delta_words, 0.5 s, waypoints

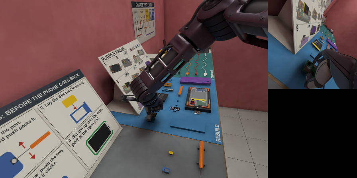R 30 373 482, 0 100 1, 39 -1 92, 21, tips 14 16 91, 14 61 92, 5 37 54, -8 34 49, -18 34 45. Base. Camera 1201, -5 45 89, 99 12 0

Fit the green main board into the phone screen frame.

R right 45 up 16 away 12 tipaway 1 tipleft 1 close 15t500503499i500495498m500500499r499500499l500501500 B500500500
